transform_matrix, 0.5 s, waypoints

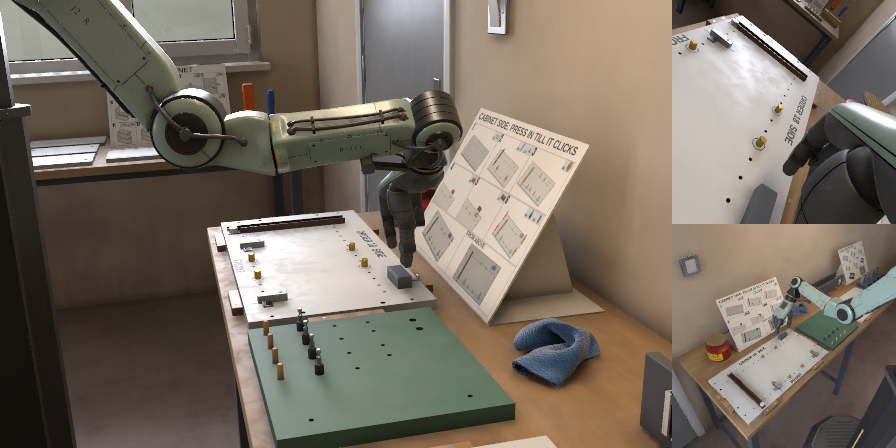R 437 429 59, -2 2 -100, -70 71 3, 43, tips 20 14 149, 19 99 150, 8 52 90, -13 49 79. Base. Camera 1021 -616 457, -54 79 -28, 83 55 -4
matrix: -0.710 -0.704 -0.015 0.437 -0.705 0.709 0.022 0.429 -0.005 0.026 -1.000 0.059; gripper: 0.043; thumb: 0.020 0.014 0.149; index: 0.019 0.099 0.150; middle: 0.008 0.052 0.090; ring: -0.013 0.049 0.079
base: 0.000 0.000 0.000

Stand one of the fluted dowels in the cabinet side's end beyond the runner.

matrix: -0.822 -0.570 -0.020 0.418 -0.570 0.821 0.036 0.346 -0.004 0.040 -0.999 0.079; gripper: 0.015; thumb: 0.020 0.034 0.149; index: 0.020 0.079 0.150; middle: 0.007 0.052 0.090; ring: -0.013 0.049 0.080
